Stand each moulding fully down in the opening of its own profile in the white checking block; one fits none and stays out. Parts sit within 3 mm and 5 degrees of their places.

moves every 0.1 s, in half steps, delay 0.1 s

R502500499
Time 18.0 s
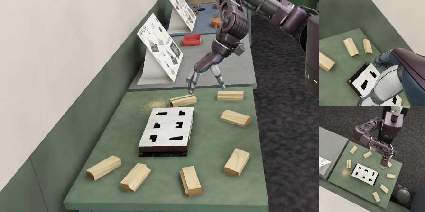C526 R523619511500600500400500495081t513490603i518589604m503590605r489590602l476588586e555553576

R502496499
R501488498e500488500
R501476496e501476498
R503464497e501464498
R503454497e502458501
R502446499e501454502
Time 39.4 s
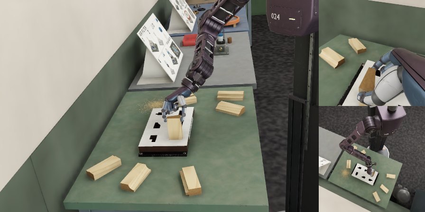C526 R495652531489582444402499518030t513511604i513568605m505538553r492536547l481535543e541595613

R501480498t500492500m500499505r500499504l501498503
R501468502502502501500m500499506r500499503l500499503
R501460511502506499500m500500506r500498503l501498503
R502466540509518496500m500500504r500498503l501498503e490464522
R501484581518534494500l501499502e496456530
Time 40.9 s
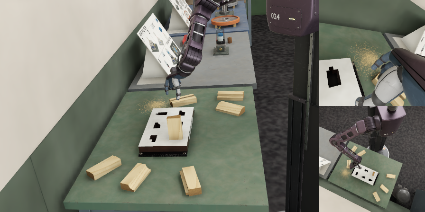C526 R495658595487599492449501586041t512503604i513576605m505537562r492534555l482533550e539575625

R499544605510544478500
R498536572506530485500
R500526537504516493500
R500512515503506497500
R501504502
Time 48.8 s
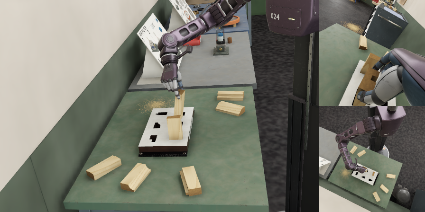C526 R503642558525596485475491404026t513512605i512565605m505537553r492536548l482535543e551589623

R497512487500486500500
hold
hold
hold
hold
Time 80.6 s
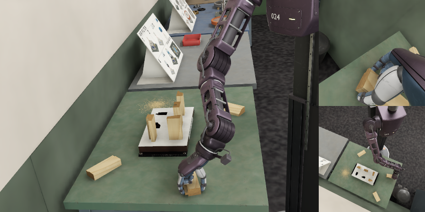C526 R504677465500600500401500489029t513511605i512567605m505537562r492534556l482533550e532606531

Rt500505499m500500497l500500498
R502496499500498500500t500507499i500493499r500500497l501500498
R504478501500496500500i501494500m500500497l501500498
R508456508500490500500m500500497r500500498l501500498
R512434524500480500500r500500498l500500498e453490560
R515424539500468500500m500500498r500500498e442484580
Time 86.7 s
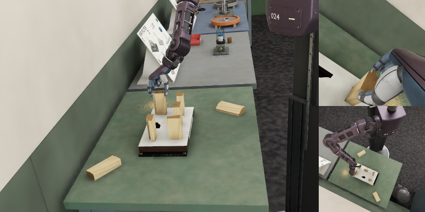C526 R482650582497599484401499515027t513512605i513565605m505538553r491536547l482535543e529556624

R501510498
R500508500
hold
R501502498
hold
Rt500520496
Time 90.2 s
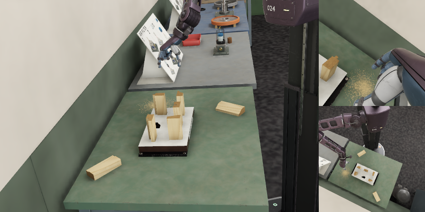C526 R495629604497599483401500514045t513500604i513578605m505536562r492534556l482533550e539542654

hold
hold
hold
hold
hold
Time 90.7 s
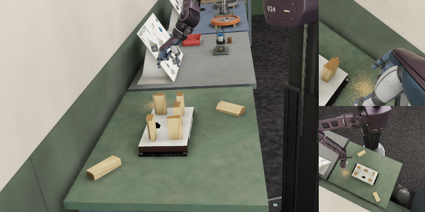C526 R495629604497599483401500514045t513500604i513578605m505536562r492534556l482533550e540542654

R510488492500482500500t500501500i500499500
R521482491500462500500t500507501i500494501m500500499r500500499l500500499
R534490488498438499500t500503500i500498500m499500500r500499500l501500500
R544504483498420499500t500506500i500495500m500500499r500500499
R549518480498408499500t500499499i500501499m500500501r500500501l500500501
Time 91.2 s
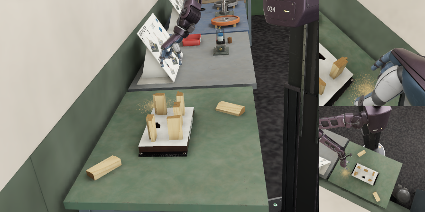C526 R498627602501599483400500491039t513504605i513574606m505536562r492534555l482533550e542537655

R549524480498406499500t500505500i500495500m501500500r500501500l500500499
R549528480499406498500t500498500i500502500m500500501l499500500
R549528478499408498500l500501500
R549530478499408498500l500500501
R550530476499406498500r500499500
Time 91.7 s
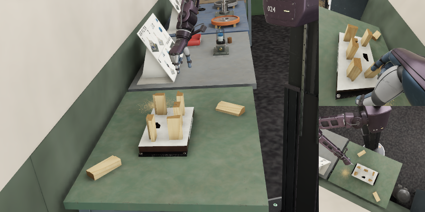C526 R511633597514598488436499423038t513505605i513574606m505536562r492534555l482533550e541537654

R550530476501406496500i500501500
R552530476501408496500
R551532478501408496500
R551532478501408498500
R551534478502408499500
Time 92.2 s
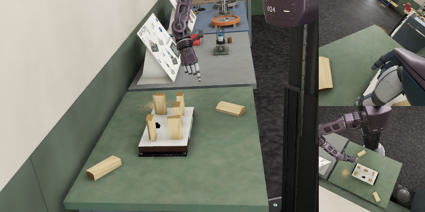C526 R524640592521598502512499401040t513503605i513576606m505536563r492533555l482533550e533548650

R552534476502408499500
R552534476502408499500e484594465
R552534475502406499500e479590453
R554536475502406499500e477586444
R554538475502408499500e472574435
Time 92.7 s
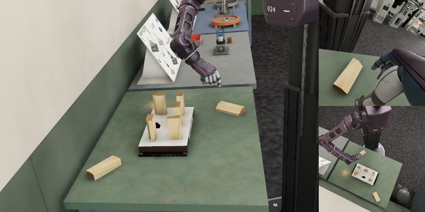C526 R536649588514597518579500439040t513503605i513576606m505536563r492533555l482533550e530571643

R556538476502408499500e462560424
R556538477502406501500e453548411
R556538477502408501500e447536397
R555538479502406501500e445528378
R555538481502408501500e452524361
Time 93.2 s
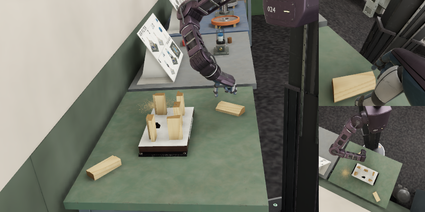C526 R549659583496597524599500514040t513503605i513576606m505536563r492533555l482533550e520586623

R552538483504412501500e469528353
R542530488504430501500e485526376
R529522491502450501500e497518410
R516510496500476500500e500508454
R506504500500492500500
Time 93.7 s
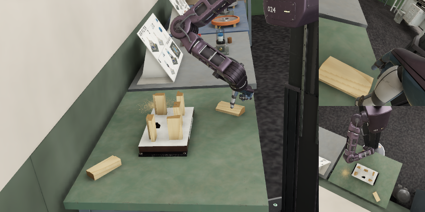C526 R559667579481597518569500572040t513503605i513576606m505536563r492533555l482533550e514592592

hold
hold
hold
R503508497t500503500i500498500m500500499l500500499
R502520499t500506500i500495500m500500498r500501498l501500498e502502486
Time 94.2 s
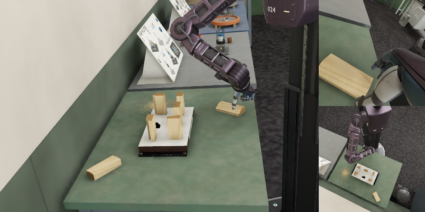C526 R559668579480597517567500575040t513503605i513576606m505536563r492533555l482533550e514593590

R502532499t500502500i500498500m500500499r500501500l501500500e503502474
R501538498t500504500i500496500m500500499r500500499l500500499e504504470
R501534498t500501500i500499500m500500501r500500501l500500501e506508479
R502524499t500504500i500495500m500500499r500500499l500500499
R502512501m500500501r500500501l500500501
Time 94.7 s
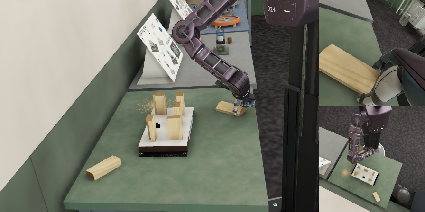C526 R560676579480597517567500574032t513509605i513571606m505536561r492534554l482533550e515594585

Rt500504500i500496500
Rt500504500i500495500
Rt500499500i500498500
Rt500503499i500496499l500500499
R501496498t500506499i501494499m500500497r500500498l501500498
R497478497497504497500t500508499
R490456497494510492500r500500497l501500498
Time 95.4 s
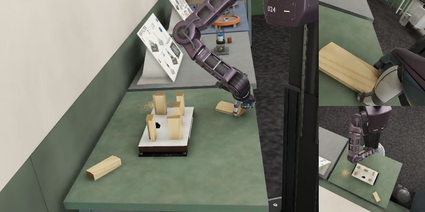C526 R560677579481597517567500574028t513511604i512566605m505536561r492534555l482533549e515595585

R475434502490520489500i500494500m500500497l500500498
R460424510489530489500r500500498l500500498
R446424523486542490500t501506500m500500498r500500498
R440434538486548490500
R442448555486554490500
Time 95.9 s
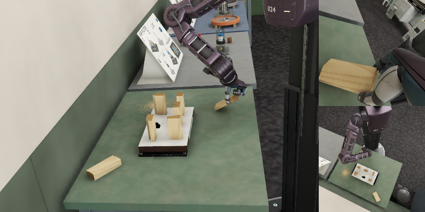C526 R552662581491599511580500560027t512512604i512566606m505537557r492534551l482533546e508580602

R449462567486558492500
R463480569486554496500m500501499r499501499l500501499
R478492558488544499500
R493500533494526498500
R499500512
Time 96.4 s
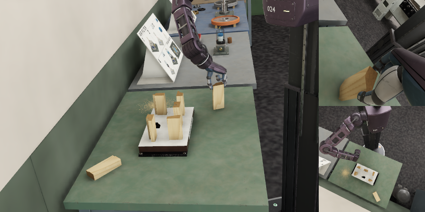C526 R541654596500600500598500519027t513512605i512566606m505537556r491534550l482534545e518563634

hold
hold
hold
R488478491499510502500t500508499i501492499
R470454480499524502500t500514498i502486498
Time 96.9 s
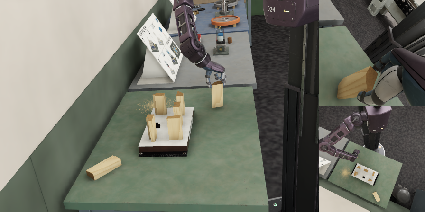C526 R541654597500600500599500514028t513512605i512566606m505537556r491534550l482534545e520563636

R447426465501544502500t500519496i502482496m500500499r500501499l500501499
R431412455501556502500t501519497i502482496m500500498r500501498
R421402448501564502500t502520497i502480496m500500498l500501498
R419402447503568503500t502520496m500500498r500501498
R417402447504570501500i502481496
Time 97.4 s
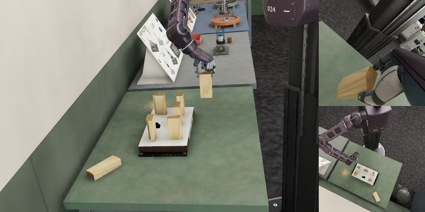C526 R527636589498600501597502478026t512512605i513565605m505538554r491535548l482535544e524555642

R413410444502570501500
R403440437503578503500
R394476433503586503500e470492473
R386498429504590501500e463494461
R386512429504590501500
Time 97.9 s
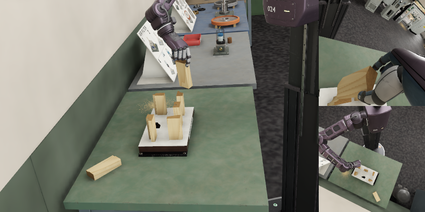C526 R504619575498600505564505423026t513513605i513566605m505538553r491536547l482535543e522552641

R401546437504580501500
R417580445503568503500
R435592458503554503500
R447586465503544503500
R460570473501534502500
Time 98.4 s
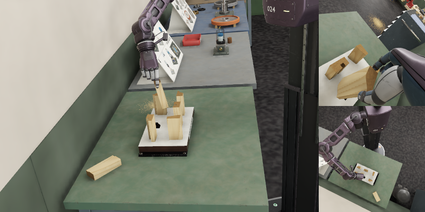C526 R481631561503600508506508400026t513513605i513566605m505538553r491536547l482535543e512556627

R470554480501526502500
R485536488501516502500
R493524494501508502500
R501512498
hold
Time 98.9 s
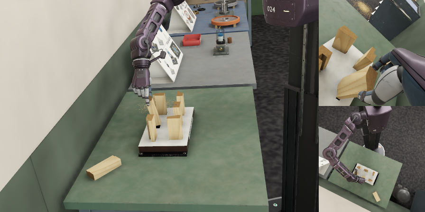C526 R474643557505600509486509401026t513513605i513566605m505538553r491536547l482535543e508561619

R504500499500500500500
hold
R502498499
R502500501500502500500
R503502505499506502500
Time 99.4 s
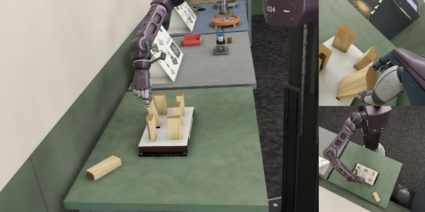C526 R474644557505600509485509402026t513513605i513566605m505538553r491536547l482535543e508562618

R502506507499506502500t503519496
R501508502498504499500
R499508498
R495504495
R494500492
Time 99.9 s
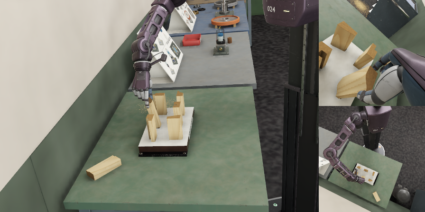C526 R473646558505600507482508402026t514513605i513566605m505538553r491536547l482535543e508562619

R499500496498500506500
R508500500497500512500
R514502504496500515500
R516502502494500515500
R514502502494500513500
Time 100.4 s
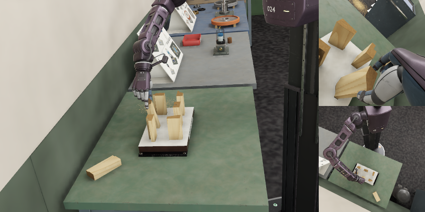C526 R473647557499600506481506402026t514513604i513565605m505538553r491536547l482535543e509562620

R514504504495500511500
R514504504496500509500e500488506
R516506502496500509500e502490507
R513504499e501496504
R512508501e501502502
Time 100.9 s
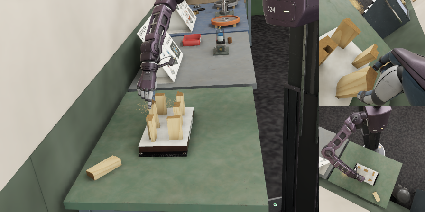C526 R476648558489599502481500402026t514513604i513565605m505538553r491536547l482535543e509560622

R510508501499500502500
R508510500
R505512497
R504512499
R504510499
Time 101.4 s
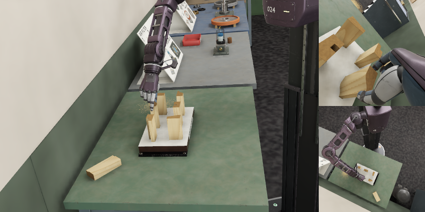C526 R477651559488599501481499402026t514513604i513565605m505538553r491536547l482535543e509561622

R504508499
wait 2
Rt501516497i501484497
R502500499t500506499i500494499
R502498499t500499500i500501500
R502496499
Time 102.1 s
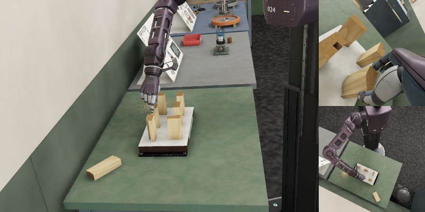C526 R477652559488599501481499402027t513512604i513566605m505538553r491536547l482535543e509562621

R502486499t501497500i501503500
R504474499t500495500i500504500e508490517
R504458499t500488500i500512500m500499504r500500503l500500502e510486523
R509446498t499491500i499509500m500500505r500499503l500499503e513482528
R525434498m500500506r500498506l501497504e520476541
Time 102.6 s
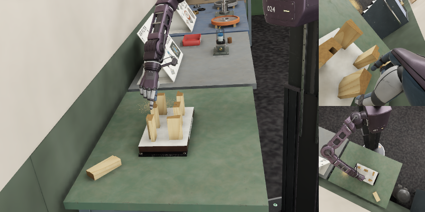C526 R477646559488599501481499402041t513503605i513576606m505537555r491536549l481535544e510560624

R544430499i500501500m500500505l501498504e528478549
R548434498m500499504r500501503l500500503e531484547
R544444497r500500502l500500502e532502542
R534460497e527510532
R519480499l501500501e516508519
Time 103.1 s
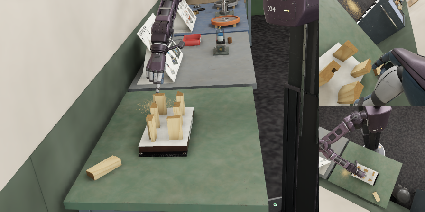C526 R486631559488599501481499402045t513500604i513579606m505536562r492534554l482533549e517556634

Rr500500501
Rr500500501
R501500498
hold
hold
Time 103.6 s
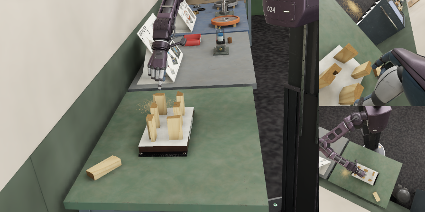C526 R487629559488599501481499402045t513500604i513579606m505536562r492534556l482533550e519557636

hold
hold
hold
hold
hold
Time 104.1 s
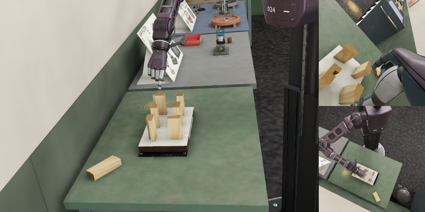C526 R487629559488599501481499402045t513500604i513579606m505536562r492534556l482533550e519557636

hold
hold
hold
hold
hold
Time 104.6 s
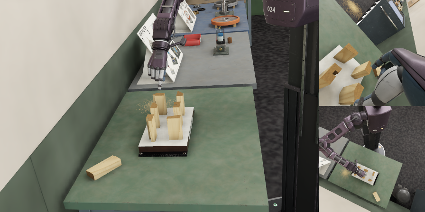C526 R487629559488599501481499402045t513500604i513579606m505536562r492534556l482533550e519557636

done
